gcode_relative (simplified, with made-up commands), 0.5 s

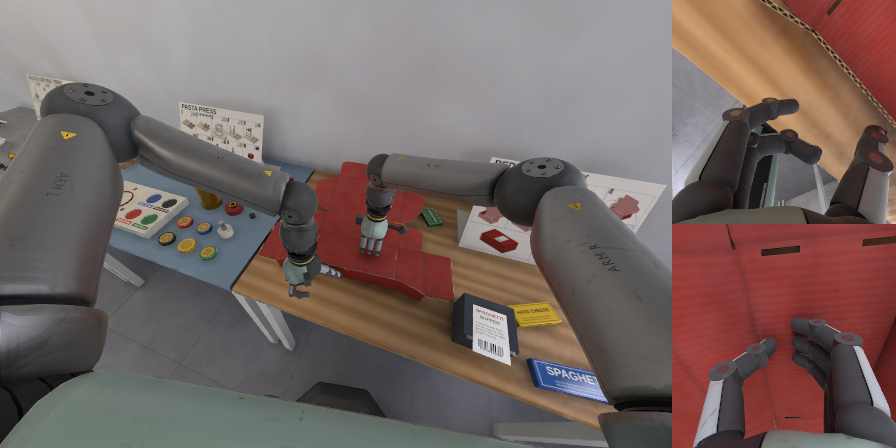R 598 -42 20, 0 -1 -100, -99 12 0, 17, tips 0 -17 144, 23 17 146, 0 17 146, -23 16 146. L 401 138 61, -2 6 -100, 48 -87 -6, 60, tips 0 99 130, 23 6 137, 0 22 97, -23 0 140. Base. Camera 130 11 639, 66 9 -74, 14 -99 0

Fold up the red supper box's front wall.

T1 G91 G1 X16.2 Y-9.3 Z9.0 A0.1 B-0.2 C0.5 S23.5
T1 M100 (thumb) 0.0 -1.4 1.0
T1 M100 (index) 0.0 -1.7 0.1
T1 M100 (middle) 0.0 -0.1 0.9
T1 M100 (ring) 0.0 2.6 0.6
T2 G91 G1 X11.3 Y0.5 Z5.3 A0.5 B0.2 C-0.5 S59.2
M100 (base) 0.0 0.1 0.0
